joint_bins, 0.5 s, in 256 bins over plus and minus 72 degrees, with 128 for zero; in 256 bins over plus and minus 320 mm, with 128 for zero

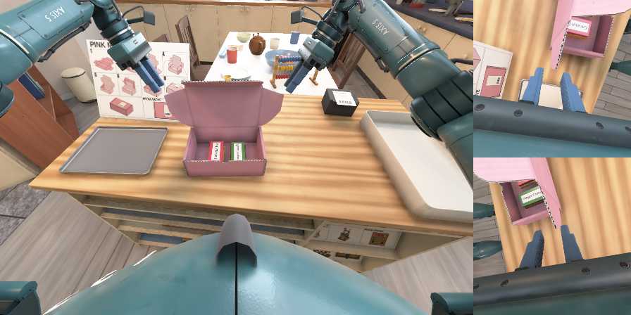R joints 89 23 -62 48 -83 101 -56, 603 -154 1033, -6 46 -89, 99 -8 -11, 28. L joints 98 30 -85 46 -70 96 -72, 608 231 1033, -2 -37 -93, -100 2 2, 28. Torso joints 348. Base. Head 0 48. Camera 108 0 1274, 67 0 -74, 0 -100 0

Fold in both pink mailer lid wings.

127 131 125 139 122 123 123 64 126 134 128 141 127 121 134 65 128 128 128 128 128 128
